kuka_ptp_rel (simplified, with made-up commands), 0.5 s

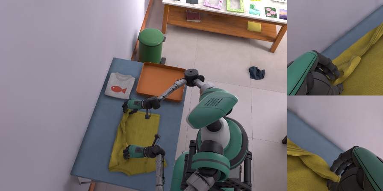R joints 68 56 -63 120 15 -65 68, 612 -167 28, 37 1 -93, 93 0 37, 19, tips 15 30 124, 21 63 125, 4 64 125, -13 64 122, -27 65 109. L joints 85 56 -87 134 13 -79 86, 529 117 29, 36 0 -93, -93 -1 -36, 16, tips 15 -31 124, 21 -63 125, 4 -63 125, -13 -63 122, -28 -65 109. Torso joints 124. Base. Camera 347 862 1705, 9 -57 -81, -98 -21 4

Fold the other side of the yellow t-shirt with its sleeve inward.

R: PTP_REL {A1 1.03, A2 0.21, A3 0.47, A4 0.76, A5 5.30, A6 -2.76, A7 -2.24}
L: PTP_REL {A1 1.75, A2 0.23, A3 -0.34, A4 1.03, A5 4.83, A6 -1.24, A7 -0.69}
L: GRIP(16.2)
